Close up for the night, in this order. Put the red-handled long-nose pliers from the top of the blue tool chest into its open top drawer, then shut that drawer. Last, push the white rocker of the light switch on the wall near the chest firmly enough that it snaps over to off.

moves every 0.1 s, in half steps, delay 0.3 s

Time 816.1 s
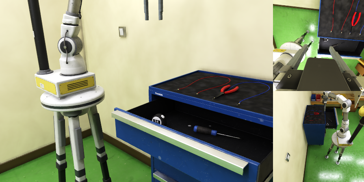C518 R520509554500600500568500427080e435449561

hold
R507506496501500499500
R517516488504500496500
R532532478507500493500
R548546468508500489500
R560560461511500486500
R569568455514500483500
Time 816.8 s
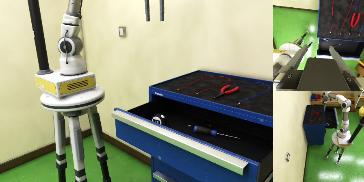C518 R522511553502600502568500427080e435449560

R576574451515500481500
R577574450515502481500
R579574448517502480500
R579572448517500480500
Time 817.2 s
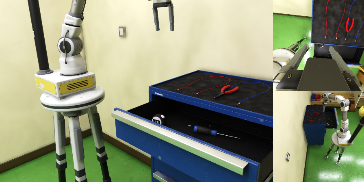C518 R534524545511599510568500427080e443452557

R577572450515500479500
R577572452514500480500
R579572451515500481500
R579572448517500480500
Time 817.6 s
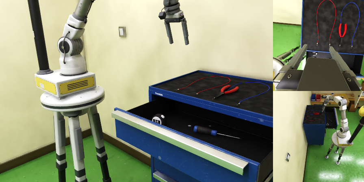C518 R550539534524595521568500426080e454458548

R577572450517502480500
R576570451515502479500
R579572451515500479500
R577570450515500481500
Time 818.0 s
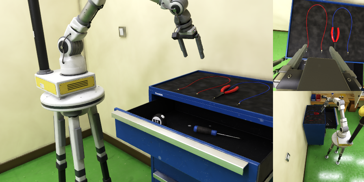C518 R565553524535588531567499426080e466469536

R572564452515500481500
R563556461514502483500
R548544468510502487500
R534528480506500491500
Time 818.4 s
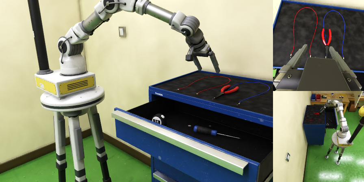C518 R581568514546579540567499426080e476488523

R520514488503500494500
R508506494
R504502499
R503502500501500499500
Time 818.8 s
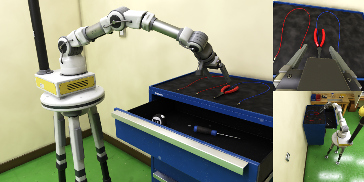C518 R589576508552573545567498426080e482505516

hold
R501500499
hold
R500500500
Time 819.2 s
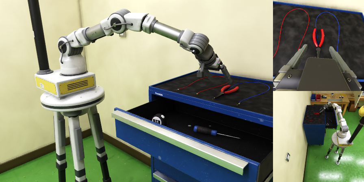C518 R590577508553572545567498425080e483508515

hold
R501502501
R509510508
R517522517501500499500
R530538526503500497500
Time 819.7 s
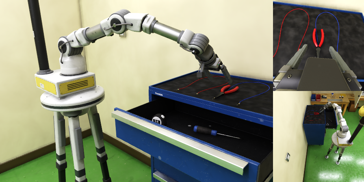C518 R590577508553572545567498425080e483508515

R537546531501500496500
R540548536501500496500
R536544532
R527536524
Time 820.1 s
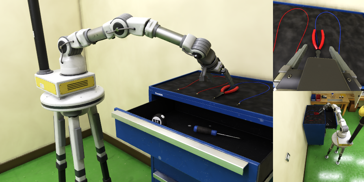C518 R594582511554571546567498426080e485512516

R519526515
R514516511
R511512508
R507508504
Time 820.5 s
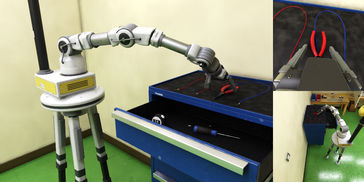C518 R601590517555570546567497426080e490523520

hold
hold
R500500500500500500460
R500500500500500500460
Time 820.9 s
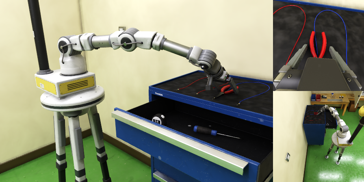C518 R603592518555570546567497425080e491528522

R500500500500500500460
R500500500500500500490
R500500500500500500490
R500492500500500500490
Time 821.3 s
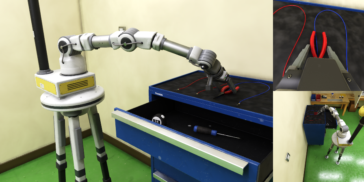C518 R603592518555570546567497426062e491528522

R499480499
R497460494
R491444489
R488438483
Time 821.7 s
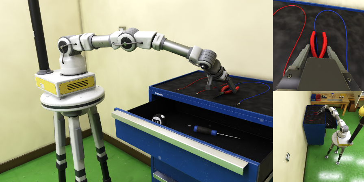C518 R603592518554570546567497425062e491528522

R488436480
R488446480
R490456485
R493474490
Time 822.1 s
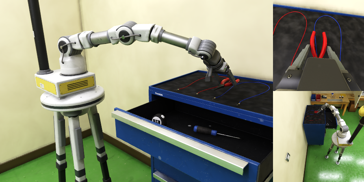C518 R601581516555570546567497425062e490521521

R499488496
hold
hold
R499500499501502499500
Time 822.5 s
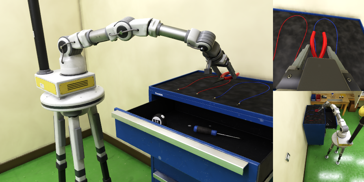C518 R599573513554570546567497426062e488516520

R494498483501510499500
R490496465500520500500
R484496445500530500500
R481498437500536500500
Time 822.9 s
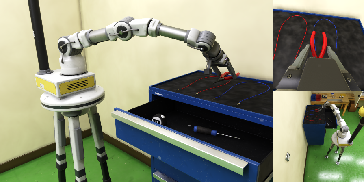C518 R599574513555570546566497425062e488516519

R476498427500538500500
R476496427500538500500
R476496427500540500500
R476496427500540500500
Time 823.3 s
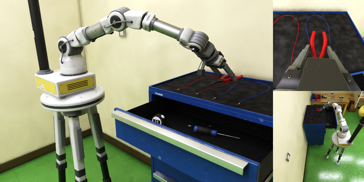C518 R596573502564569533548497412062e482506516

R478496428500540500500
R479498427500540500500
R476498427500540500500
R475496425500538500500
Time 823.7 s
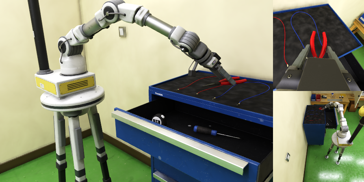C518 R591572487571569514522498403062e477497515

R475496428500538500500
R475496428500540500500
R474498430500540500500
R474498427500540500500
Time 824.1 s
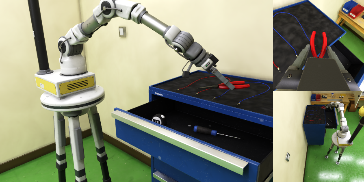C518 R587572472572569495495498400062e475493516

R474504430500540500500
R474510430500538500500
R474522432500536500500
R475536437499532499500
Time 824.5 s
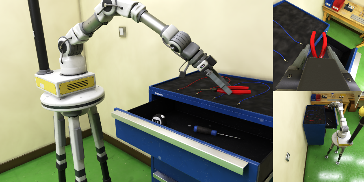C518 R581572457567570475467498406062e476491519

R480560449499518499500
R484582456
R487602468500502500500
R491610480
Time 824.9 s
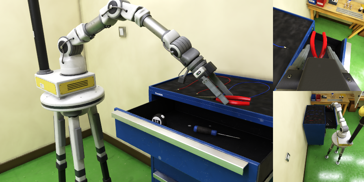C518 R576578444560569460446498416061e481495522

R494614486
R494614486
R496616490
R497608494
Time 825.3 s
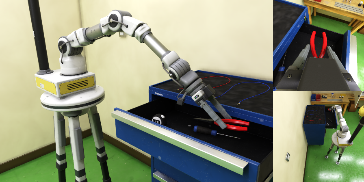C518 R574598438559570459445498417061e482508514

R500592497
R499574499
R500552500
R500536500
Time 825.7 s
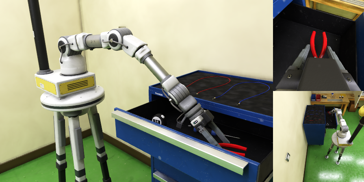C518 R573621436559570459445498417061e481525507

R501524501
R501520501
R500512500
R500504500500500500516
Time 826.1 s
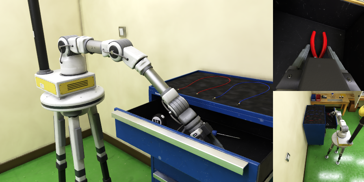C518 R573632436559570459445498417061e481537506

hold
hold
hold
hold
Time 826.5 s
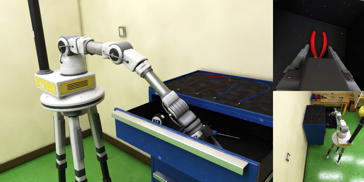C518 R573634436559569459445498417074e481540506

hold
R497484503
R494466506
R487440510501498501500
R479426516503496503500
R469410523506494503500
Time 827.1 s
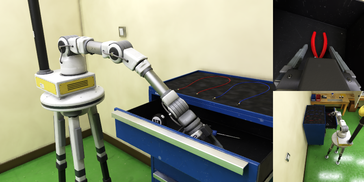C518 R573632437559569459445498417077e481539506

R459402533510492504460
R454402536513492507460
R447402535511492508460e468384524
R434414531511490508460e459396522
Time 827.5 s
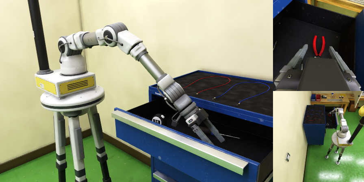C518 R568616440560571463447500415075e477520503

R418424524513490507461e444404512
R403444514514490508500e432422498
R391462508516488510500
R383484500516488510500
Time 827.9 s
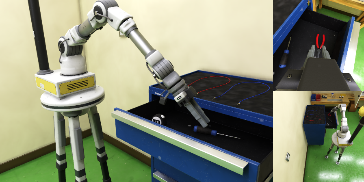C518 R556597447558576472453504412017e469497506

R381494496516488510500
R381502493514488508500
R383502492514488508500
R383502492514490508500
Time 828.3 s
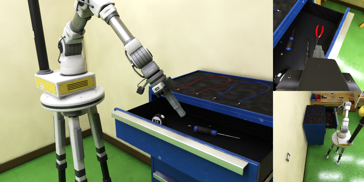C518 R535590449555582484459510409000e454483504

R385506492514490508500
R400516494514490508500
R419530494513490507500
R450546496510492507500
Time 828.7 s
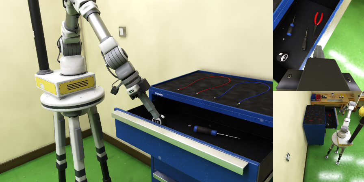C518 R511590447552586495465516408000e441479500

R475558497509494506500
R497558506507494504500
R510550513506496503500
R523532522503498503500
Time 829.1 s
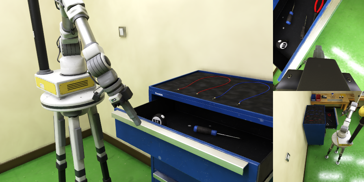C518 R497597446548588506470522407000e434481496

R531516528
R533504529
R531500528
R543500539
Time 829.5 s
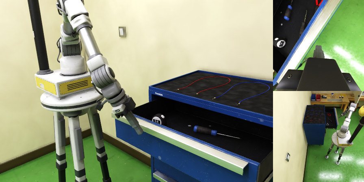C518 R499606449546588510472525407000e437488492

R557500553
R569500564
R573500568
R574500570
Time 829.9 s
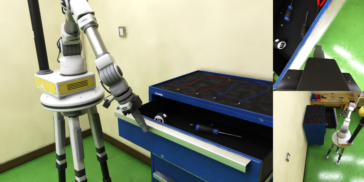C518 R505606455545589509471524407000e441487494

R576500571
R576500571
R574500570
R570498568
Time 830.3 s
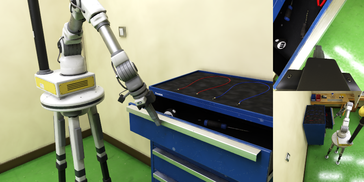C518 R519606467545589509471524407000e448485499

R566498564
R559498557
R552498550
R544498543
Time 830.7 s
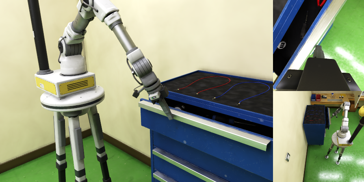C518 R533606480545589509471524407000e457485505

R539498538
R530498532
R524498527
R520498522
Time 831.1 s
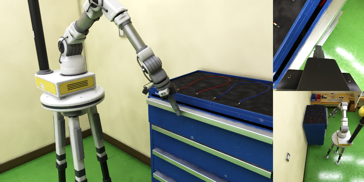C518 R542606489545589509471524407000e464485511

R516500515
R510500507
hold
hold
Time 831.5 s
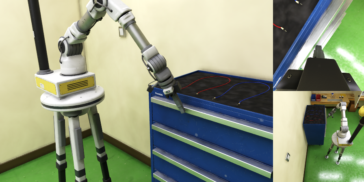C518 R547606494545589509471524407000e467486514

R502484507500496497500
R496466513500492497500
R485438521497488497500
R475422531497486497500
R468414541497484497500
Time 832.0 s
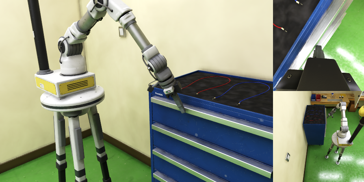C518 R547606494545589509472524407000e467485514

R465414561497482497500
R470426585496482496500
R472442598496482496500
R476456611497480497500
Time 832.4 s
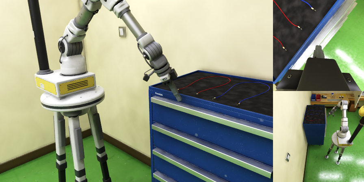C518 R542591500546588511481522404000e460474520

R479464616496480499500
R482470616496480499500
R480472615496480499500
R480470615496480496500
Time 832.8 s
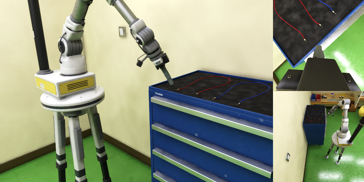C518 R536579519547587515494520402000e451462530

R479468616496482496500
R479470613496482496500
R479470616496480499500
R477472615496480499500
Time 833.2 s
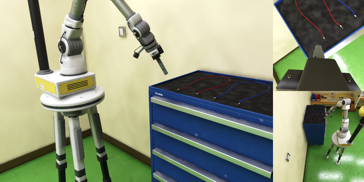C518 R533572542546587518508516402000e445455541

R476472613497482497500
R475472612496482496500
R473470613496480496500
R473472613494480497500
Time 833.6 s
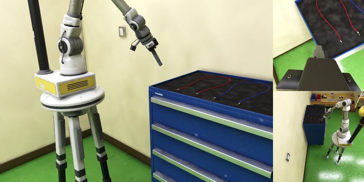C518 R528566566545587521521512403000e439451553

R472472615496480499500
R472472615497482497500
R470472614497482497500
R468472614496482496500
